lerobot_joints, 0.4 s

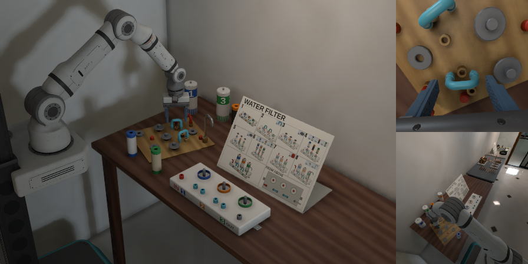R joints -4 52 92 0 36 -55, 645 38 62, -1 0 -100, -85 52 1, 68. Torso joints 538. Base. Camera -562 -1767 1375, 50 68 -54, 81 -59 0
{"j1.pos": -3.8, "j2.pos": 52.4, "j3.pos": 91.7, "j4.pos": -0.2, "j5.pos": 36.4, "j6.pos": -54.5, "grip.pos": 62, "t1.pos": 538.1, "forward.pos": 0.0, "left.pos": 0.0, "turn_left.pos": 0.0}

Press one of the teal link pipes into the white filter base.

{"j1.pos": -3.8, "j2.pos": 53.9, "j3.pos": 91.1, "j4.pos": -0.2, "j5.pos": 35.6, "j6.pos": -54.5, "grip.pos": 17, "t1.pos": 538.1, "forward.pos": 0.0, "left.pos": 0.0, "turn_left.pos": 0.0}
